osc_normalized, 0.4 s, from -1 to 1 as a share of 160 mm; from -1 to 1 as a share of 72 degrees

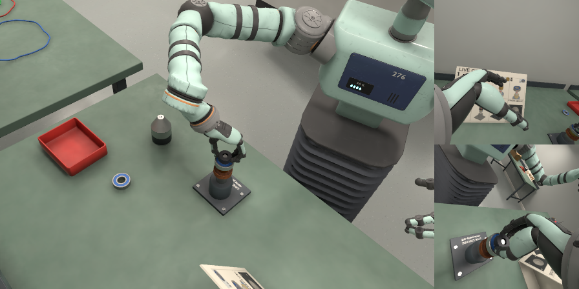R 485 -259 156, 0 0 -100, -29 96 0, 24, tips 14 20 104, 21 57 105, 6 58 105. L 564 96 348, 0 -84 -55, -100 5 -8, 81, tips 13 10 103, 18 -89 104, 3 -89 105. Base. Camera 993 -79 806, -61 -25 -75, -46 88 8

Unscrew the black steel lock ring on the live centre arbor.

[-0.003, -0.002, -0.002, -0.001, -0.006, 0.038, 0.76, 0.000, 0.000, 0.000, 0.000, 0.000, 0.000, 0.000, 0.000, 0.000, -0.003, 0.000, 0.002, 0.000, 0.000, 0.000, -1.00, 0.000, 0.000, 0.000, 0.000, 0.000, 0.000, 0.000, 0.000, 0.000, 0.000, 0.000, 0.000]
